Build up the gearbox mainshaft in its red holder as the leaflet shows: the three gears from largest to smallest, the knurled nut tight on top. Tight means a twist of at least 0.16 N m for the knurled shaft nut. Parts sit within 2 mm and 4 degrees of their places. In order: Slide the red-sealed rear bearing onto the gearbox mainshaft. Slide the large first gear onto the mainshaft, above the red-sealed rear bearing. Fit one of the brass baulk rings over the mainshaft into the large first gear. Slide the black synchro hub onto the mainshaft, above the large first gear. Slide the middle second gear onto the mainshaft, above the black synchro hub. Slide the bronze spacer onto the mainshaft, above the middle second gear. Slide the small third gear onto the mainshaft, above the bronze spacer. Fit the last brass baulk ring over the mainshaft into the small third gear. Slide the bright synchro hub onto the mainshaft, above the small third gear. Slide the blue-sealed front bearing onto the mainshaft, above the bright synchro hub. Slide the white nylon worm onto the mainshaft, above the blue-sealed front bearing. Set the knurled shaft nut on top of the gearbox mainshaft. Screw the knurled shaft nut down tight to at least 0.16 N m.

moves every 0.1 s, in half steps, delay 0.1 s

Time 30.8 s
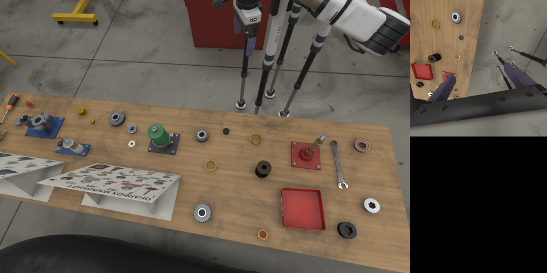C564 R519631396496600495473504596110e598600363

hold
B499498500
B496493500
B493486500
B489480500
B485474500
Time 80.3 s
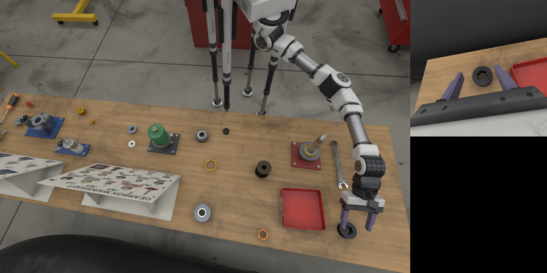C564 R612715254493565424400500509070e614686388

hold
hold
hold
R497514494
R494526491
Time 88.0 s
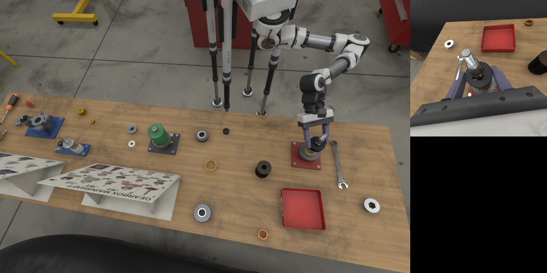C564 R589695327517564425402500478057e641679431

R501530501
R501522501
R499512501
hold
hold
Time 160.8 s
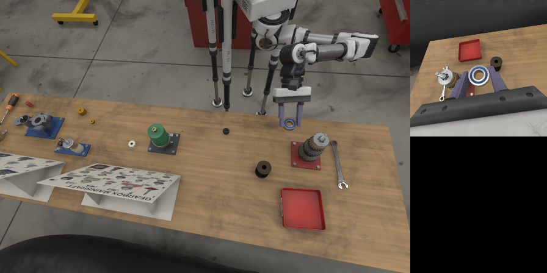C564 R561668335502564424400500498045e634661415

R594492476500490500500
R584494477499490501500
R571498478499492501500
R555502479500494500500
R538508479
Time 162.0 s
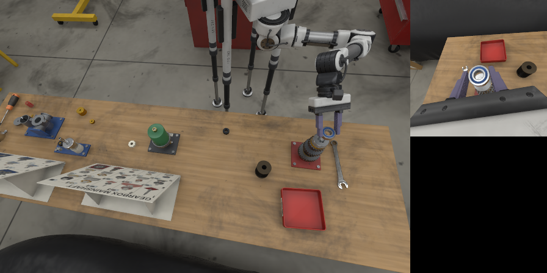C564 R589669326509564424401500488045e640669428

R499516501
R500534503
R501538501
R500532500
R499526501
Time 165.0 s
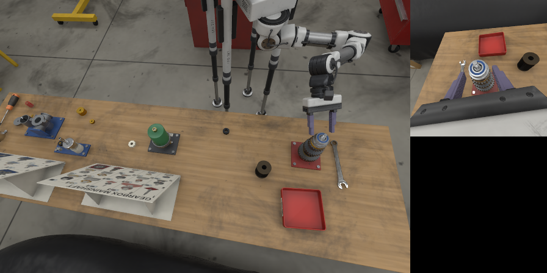C564 R587677334508563423401500490060e642675435

R431454550500516500490
R411460529500514500500
R399466509501512501500
R394470497500512500500
R394474494500512500500
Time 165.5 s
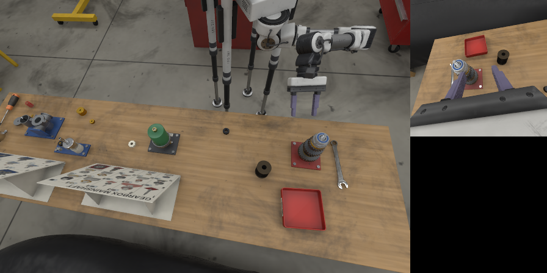C564 R568666344498564423400500503051e640665429

R394480494500510500500
R393484496500510500500
R391486500500510500500e443456419
R392488504500510500500
R394494511500510500500
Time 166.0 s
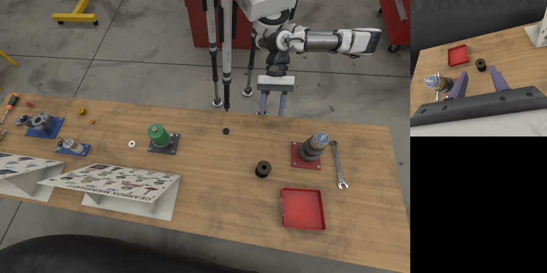C564 R542661343491564424401500512050e627650407

R395498518499510501500
R396502526499508501500
R396506531500508500500e423466444
R399508537500510500500e412494432
R400510541500510500500e409498438
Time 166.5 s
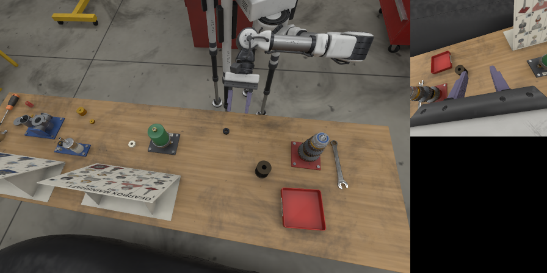C564 R510660348484564425402500521050e607638390

R402512543500508500500e407482454
R402510543500508500500e403476463
R402510543500508500500e395500455
R400510541499508501500e392506460
R399510537499508501500e393494476
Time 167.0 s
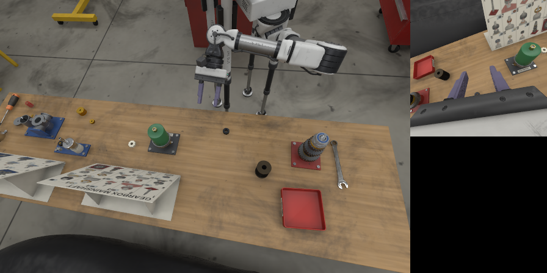C564 R483663359478564427404500528050e581636377

R399504534500508500500e398484490
R398502530500508500500e400484497
R396500523499506501500e398496499
R394496517499506501500e394520494
R392496513500508500500e398526499
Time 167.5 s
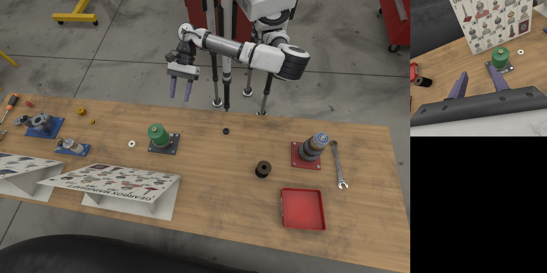C564 R455664367474564428406500534050e552633373

R392500504500508500500e408516509
R393502499499506501500
R395510493500506503500
R398520487500506503500
R403534480499506501500
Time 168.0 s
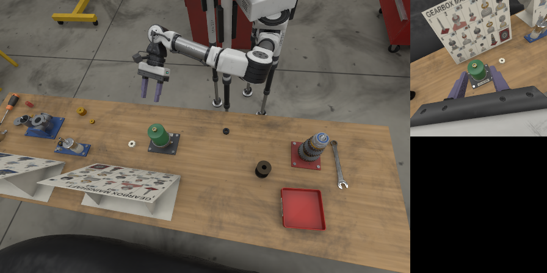C564 R428665368471564429408501539050e526638376

R408548475499506501500
R418560471499506501500
R430570468499506501500
R440580467500506503500
R448588467501506501500
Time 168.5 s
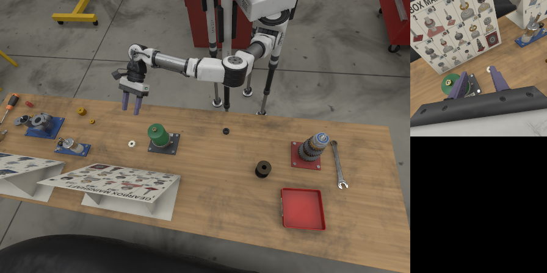C564 R402680362467564431410501544050e508647381

R458592466500506500500e474542505
R465592467
R474586470500504503500
R479580473
R485568476500502500500
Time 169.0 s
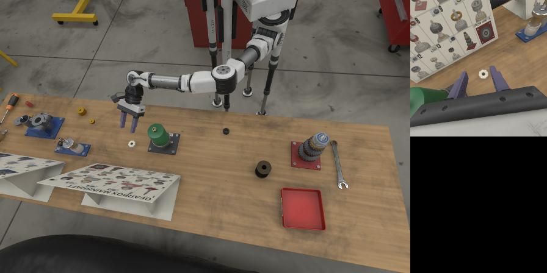C564 R391704354464564432412501547050e501660382

R488558481500502500500
R492544486
R496532490
R499520496
R500508497
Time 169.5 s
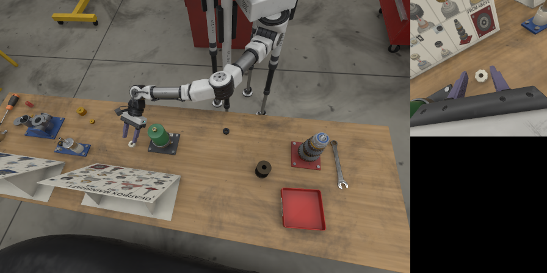C564 R388718349463564433412500548050e498668383

hold
hold
hold
R496512493500500500497
R492522489
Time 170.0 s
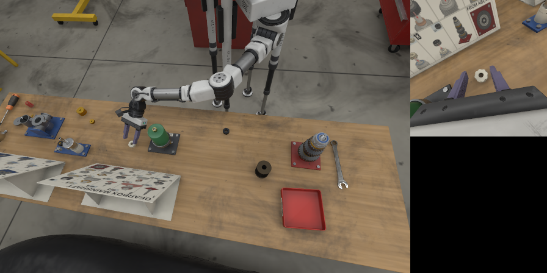C564 R388719349463564433412500548050e498669383

R493528490
R496526493500502500500
R499522496
R499518499
R500510500
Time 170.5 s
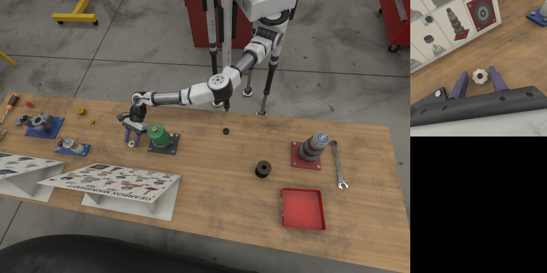C564 R386726347463564433413500549047e497673384

hold
hold
R500500500500500500460
R500500500500500500460
R500500500500500500460
hold
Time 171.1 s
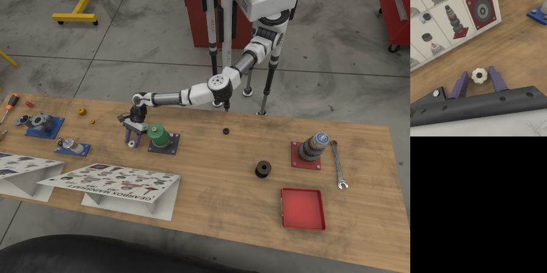C564 R386727347463564433413500549039e497673384

R500500500500500500466
hold
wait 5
R500476500
R500452500500498500500
R503430500500490500500
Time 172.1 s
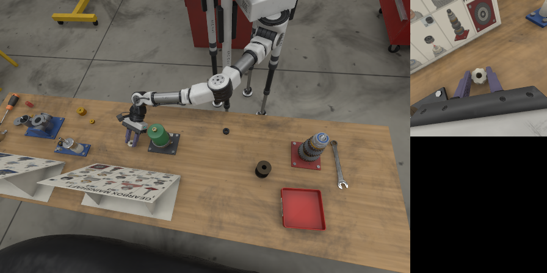C564 R386725347463564433413500549034e497672384

R503418500500484500500
R507404499500482500500
R513396502500484500500
R525394500500486500500
R540400501500486500500
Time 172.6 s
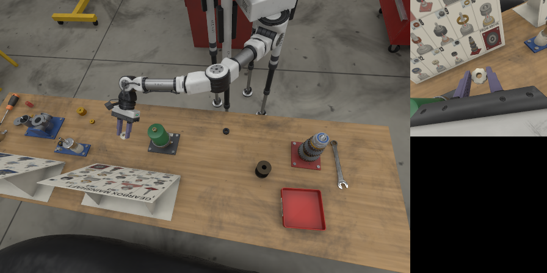C564 R389699347472564429407500537034e495661387

R564418499500488500500e544442479
R585438501500488500500
R602462498501488499500
R608480499501488499500
R610490499501488499500
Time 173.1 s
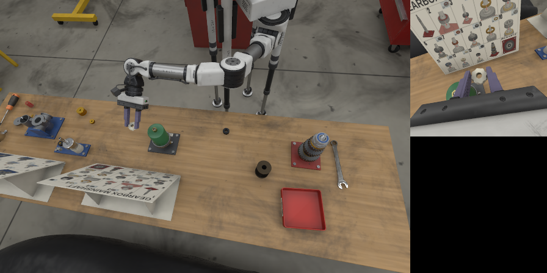C564 R410681347479564426404500526034e508648381

R613496499501490499500
R613500496500490497500
R615502494500488497500
R613502493501490499500
R612502492501490499500
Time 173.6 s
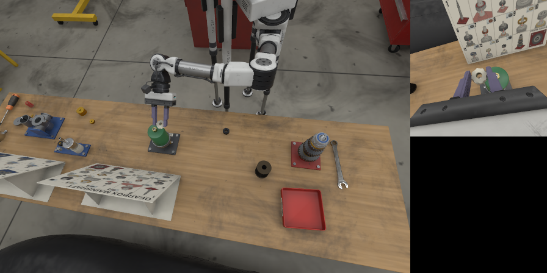C564 R437679346486564424402500518034e533642372

R613502490501490499500
R613500487501490499500
R612498483501490499500
R612496483501492499500
R612494483500492500500
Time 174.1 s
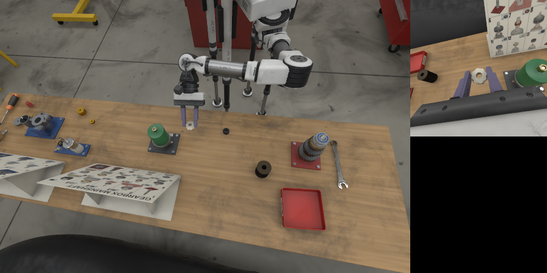C564 R470678343493564423400500509034e559640370

R611494482500492500500
R609492480501492499500
R608490482503492500500
R609490483501492501500
R609488483500492500500e598520544
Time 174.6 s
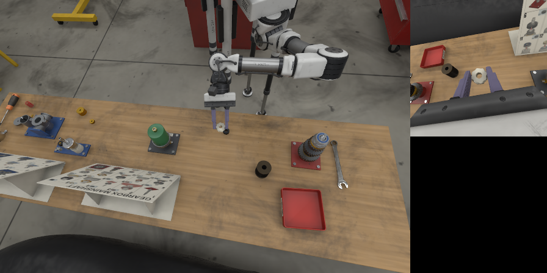C564 R497675339498564423400500503034e588640377

R609488483501492499500
R608488484501494499500
R608486487500494500500
R608486487500494500500
R608486487500494500500
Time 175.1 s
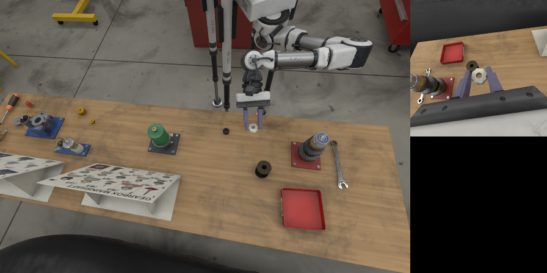C564 R527672335503564424400500497034e613646392

R609486489500494500500
R609486489
R609486489500496500500
R608488487500494500500
R605490487
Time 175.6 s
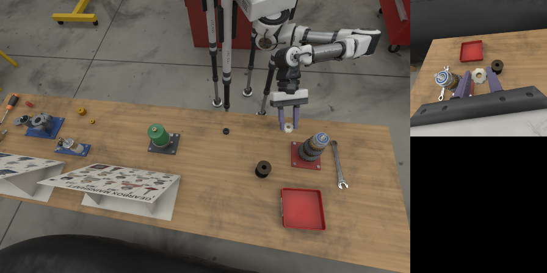C564 R557668332506564424400500492034e632654413

R599494487500496500500
R589496486
R574500484499496499500
R561504482
R543508484
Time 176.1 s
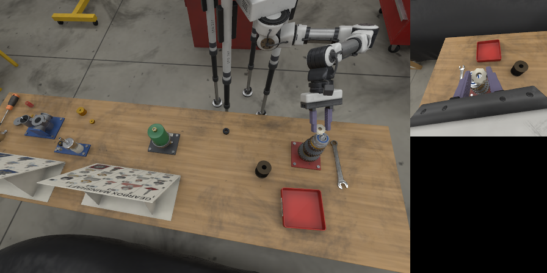C564 R584667329509564424401500488034e640662428

R526512483
R513510487
hold
R501500499
hold
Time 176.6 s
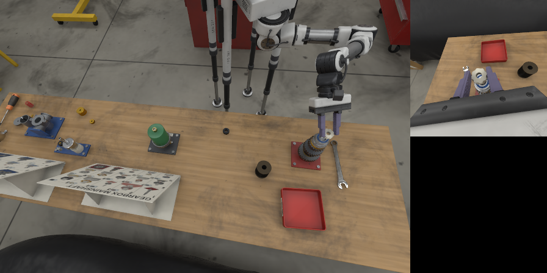C564 R589669326510564424401500488034e641665430

hold
R499510501
R499520501501500501500
R499522501
R500520503
R500516500
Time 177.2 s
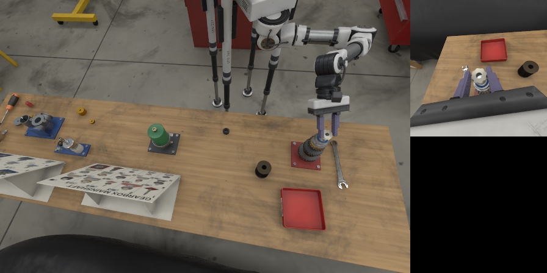C564 R589671326509564424401500488034e641667430

R500506497
hold
hold
R499512499
R499522499
R499524499
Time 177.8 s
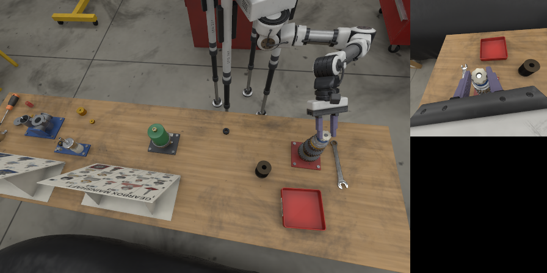C564 R589674326509565424401500488034e641668431

R500520500
hold
hold
hold
R500508497503500500516
R500506497
